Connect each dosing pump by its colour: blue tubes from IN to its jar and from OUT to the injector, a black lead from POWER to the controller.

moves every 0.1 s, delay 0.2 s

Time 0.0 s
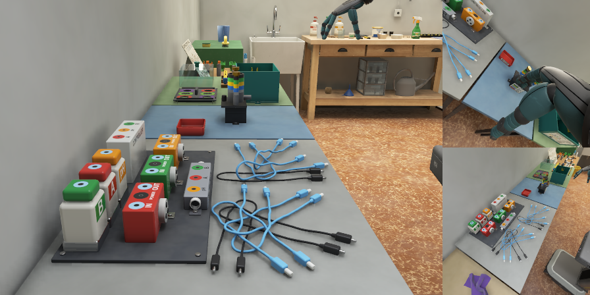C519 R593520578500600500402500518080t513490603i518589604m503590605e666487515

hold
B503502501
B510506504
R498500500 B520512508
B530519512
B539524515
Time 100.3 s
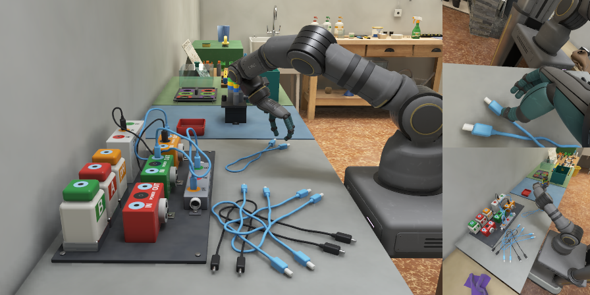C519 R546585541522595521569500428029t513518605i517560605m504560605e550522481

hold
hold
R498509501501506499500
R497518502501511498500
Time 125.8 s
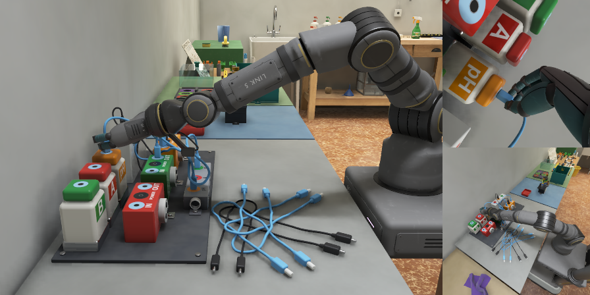C519 R445561453436533569428505431007t513531605i519552606m504549605e565510437

Rt501516494i499489496m500495498
hold
Rt500510496i499492498m500499499
Rt499500499i499499499m500504500
Rt499493500i499504500m500508500
Rt499492500i499504500m500508500
Rt499492500i500504500
Rt500496500i500502500m500502500
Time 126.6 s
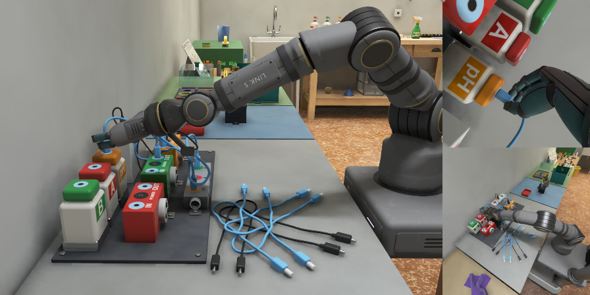C519 R445561453435533569428505431014t513527604i518554605m504553605e565510436

Rt500499500
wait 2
R504497497t500497500i500503500m500503500
R508494492
R514489485i500503500m500503500
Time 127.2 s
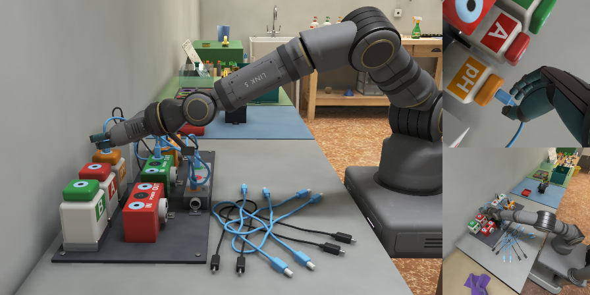C519 R445561453436533569428505431022t513522604i518557605m504557605e565510436

R519486481500499499500
R523484481502494494500
R525484486505487487500
R527487494508479480500
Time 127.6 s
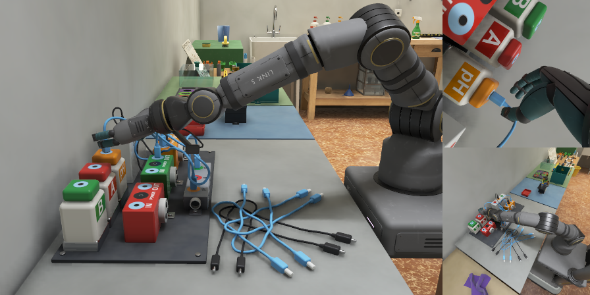C519 R449558448435533569429505430028t513519604i518560605m504560605e571507433

R529490499510474475500e515465550
R533491503511471473500e516470548
R537493505511469473500e516478538
R542497508511469472500e516482531
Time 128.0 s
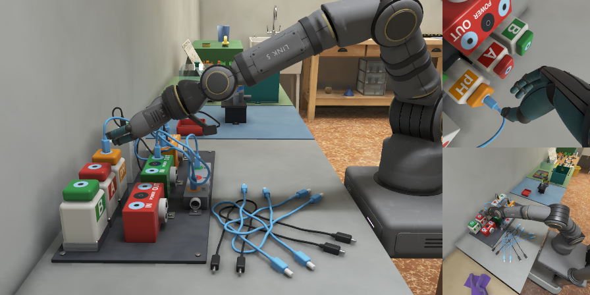C519 R457555446430542558447525419028t513519604i518560605m504560605e576497446

R547501511511469472500e514487524
R552504514511469471500
R555506516511469471500
R558509518511470471500
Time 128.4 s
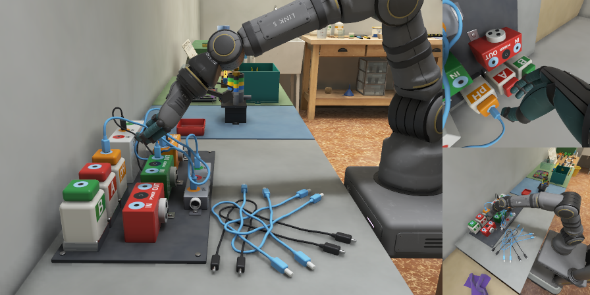C519 R470554447428557541486545412028t513519604i518560605m504560605e581491455

R560512519511470471500
R561516520511470470500
R561518520511470470500
R559520519511470470500
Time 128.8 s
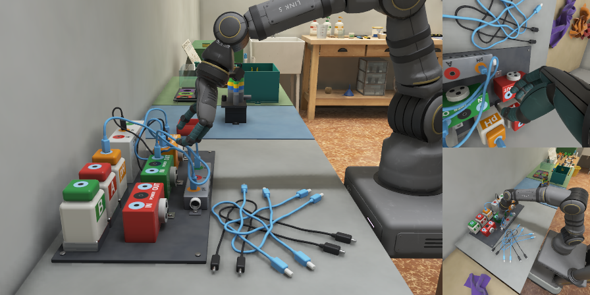C519 R488558451437573526528553420028t513519604i518560605m504560605e584490458

R557522518512470470500
R553524517512470470500
R548526515512470470500e486509481
R542528514512470470500e482514467
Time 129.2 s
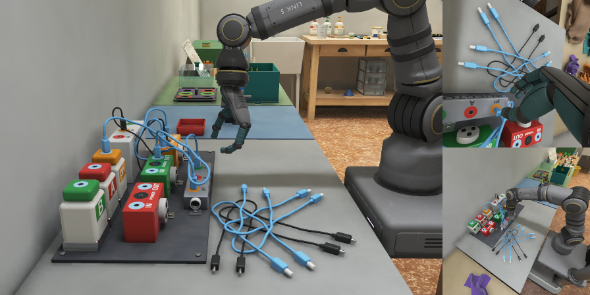C519 R507564457454587518567547442029t513519604i518560605m504560605e583490459

R537528511512470471500e480521455
R530528509512470471500e478528449
R524527507511471472500e478534447
R518529505510475476500e479536453
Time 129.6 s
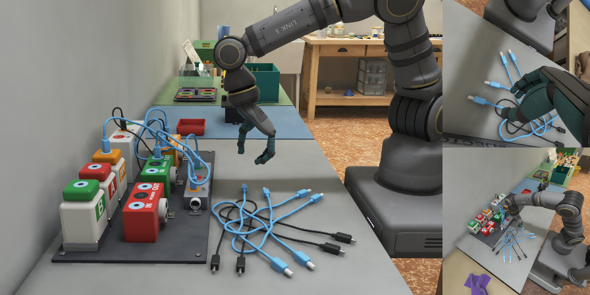C519 R521573461477596519592527473029t513519604i518560605m504560605e578495448

R512529503508480481500e483533462
R508522502505487487500e489524476
hold
hold
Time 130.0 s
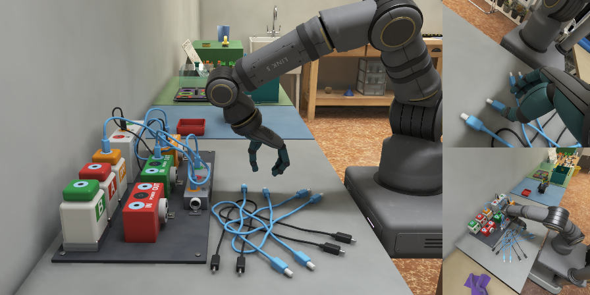C519 R527582462496597525600504501029t513519604i518560605m504560605e572505435

hold
hold
hold
R499510498502499501500e499507490
